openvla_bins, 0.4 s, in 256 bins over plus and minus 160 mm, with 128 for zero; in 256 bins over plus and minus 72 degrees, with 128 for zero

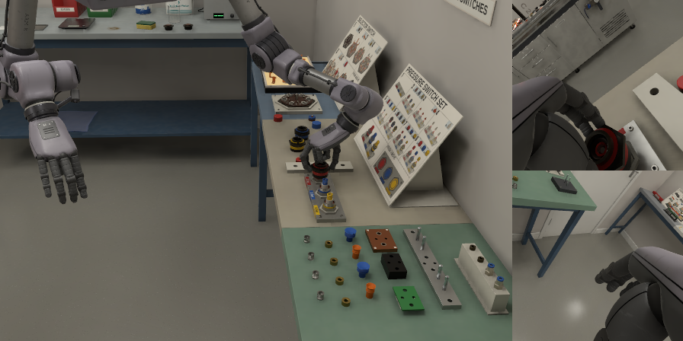R -390 24 1113, -1 87 49, 56 41 -72, 96, tips 15 -12 123, 26 105 124, 5 106 125, -16 106 122, -40 102 103. L 183 -14 1508, -1 87 49, 100 -2 5, 51, tips 15 -14 124, 23 -80 125, 5 -79 125, -12 -43 56, -28 -40 51. Base. Camera 781, 1 -87 -49

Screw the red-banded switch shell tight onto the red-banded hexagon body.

128 128 128 128 128 128 255 128 128 128 128 128 128 128 128 128 128 128 128 128 128 128 127 126 127 128 60 90 170 128 131 128 129 124 128 128 122 128 128 129 134 129 129 132 128 128 128
